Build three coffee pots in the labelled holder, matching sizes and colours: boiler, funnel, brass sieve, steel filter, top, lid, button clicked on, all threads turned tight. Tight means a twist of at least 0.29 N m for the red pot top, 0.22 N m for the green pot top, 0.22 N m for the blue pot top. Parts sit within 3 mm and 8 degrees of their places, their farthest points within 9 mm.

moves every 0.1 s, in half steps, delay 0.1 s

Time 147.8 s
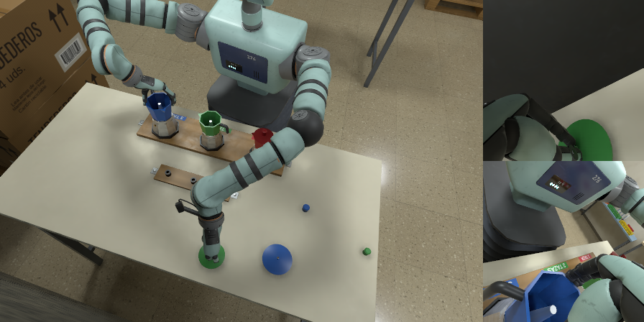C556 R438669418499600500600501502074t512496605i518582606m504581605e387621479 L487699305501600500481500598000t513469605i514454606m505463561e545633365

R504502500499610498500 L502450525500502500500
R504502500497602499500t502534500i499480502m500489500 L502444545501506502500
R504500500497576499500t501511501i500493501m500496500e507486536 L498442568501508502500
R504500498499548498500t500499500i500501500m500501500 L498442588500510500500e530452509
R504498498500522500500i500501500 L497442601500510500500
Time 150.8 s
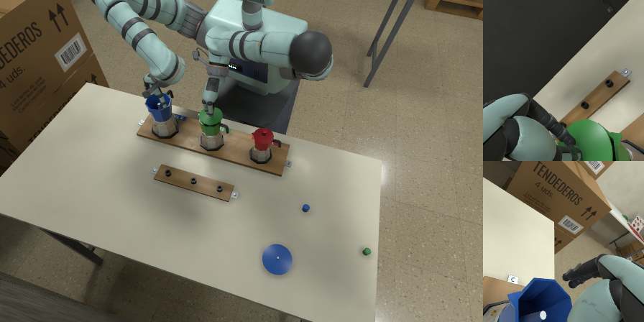C556 R437664418500600500434500575081t513492603i518587605m504587605e410598453 L481663404500600501520499598000t513469605i514454606m505463561e541593385

R501512502500506500500 L499502503498500505500
R501518502 L499506503498500505500
R501518502500502500500t500507501i500498500m500498500 L501508502
R501512502t500511501i500492500m500492500 L501510502
R503506501t500506501i500489500m500489500 L501510502t500498499i500503499
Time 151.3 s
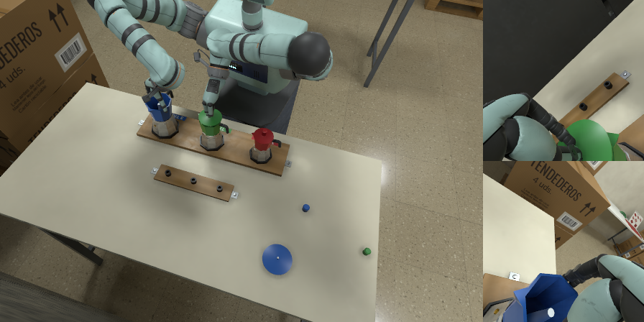C556 R437668418500600501436499577081t513492604i517585606m504588605e409601452 L481666405497600499519501598000t513469605i514454606m505463561e540593384

Rt500501501i500502500m500489500 L502506504t500499500i500501500
R501500502500502500500t500510502i500498501m499500500 L502502504t500501500i500499500
R501500502500516500500t500529501i500488502m500497500 Lt500501500i500498500
R503500503500536500500t502544497i499472501m500491500 L502494499t500502500i500498500
R502500504500564500500t503548494i499469500m500487499 L503472497t500503500i500497500
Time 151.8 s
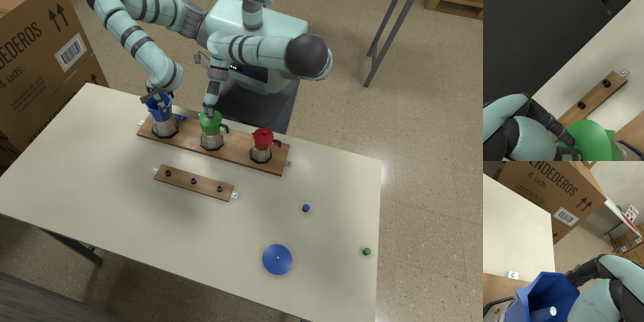C556 R437669418500600500443500582076t512495604i518585606m504582605e409602451 L481667405497600499519501598000t512471605i514453606m505463561e539594384

R502500504498590501500t503546495i499469500 L506450493t500505500i499494500
R502500506498606501500t503543495i499471500 L513450479t500504499m500500501
R502500506500612500500t503537498i499477501m500488500 L524464459t500502499i499497499
R503500503502614499500t503535498i499479501m500489500 L537484434
R505500502501612497500t503534499i499480501m500490500e453548552 L548498413t500499500m500500501
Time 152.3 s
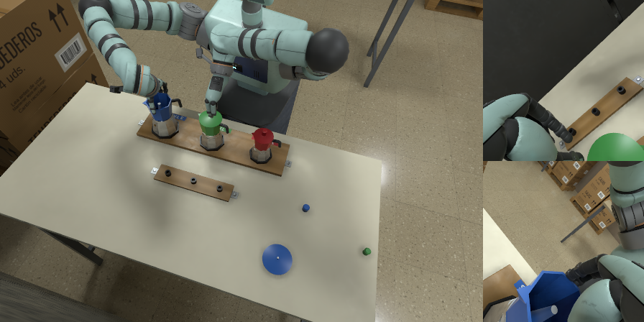C556 R438669418500600499529501596073t512496604i518582606m504582605e399614455 L485658397497600499520501598007t512475604i513448605m505463561e549591384

R505500502499612498500t503533499 L555512399
R505500502500614500500t503531499i499481501m500491500 L559522393499500498500
R505500502502614499500t502528500i499483502 L560532390
R503500501501614497500t502526501i499485502m500492501e478506587 L560538390
R503500501499610498500t501523501i499487502m500494500 L558542391
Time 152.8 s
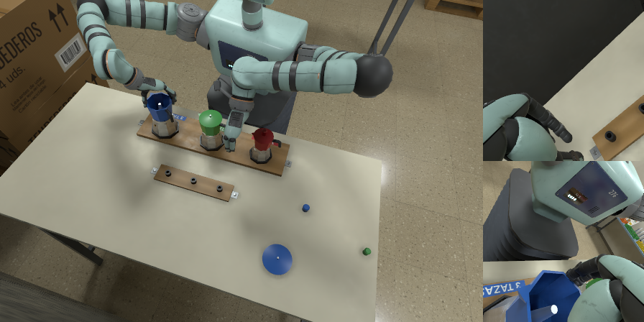C556 R438669418499600500598501521073t513496604i518582606m504582605e387624474 L499664368498600500520500598006t512474605i513447605m505463562e575600377

R504500500499602498500t501516501i499491501m500496500 L559546388
R504498500499576498500t500506501i500497501m500498500 L559548388499500498500
R504498500499548498500t500499500i501500500m500501500 L559550388
R502496499499522498500t500499500i500501500m500501500 L559550386
R503492501499502498500t500499500i500501500m500502500 L558550389
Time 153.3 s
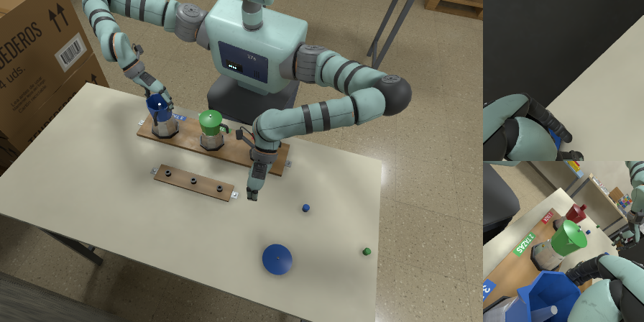C556 R439669418500600500588500453077t513494604i518584605m504583605e386622492 L515677338499600501520499598006t512474605i513447605m505463562e591613375

R503484501500486500500t501499501i500502500m500503500 L558548391497500499500
R502478504500470500500t501495499i500504499m500506500 L557544394
R500476504500442500500t500496499m500505500 L547538406
R502480504501418502500e505498430 L539534423
R501488502501402502500t499500500e510500416 L528528447
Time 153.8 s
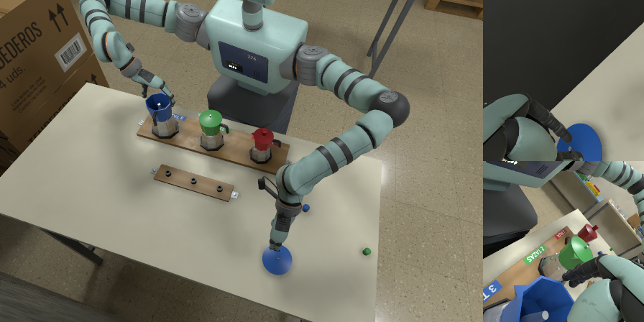C556 R439665418500600499599500483081t513489603i518587605m504589605e386622488 L530690310499600501520499598006t512474605i513447605m505463562e594622373

R499494503502394499500e518498408 L515518470
R499498503502390499500 L505508487
R500496504501390502500
R500498504501390502500
R499498503501390502500
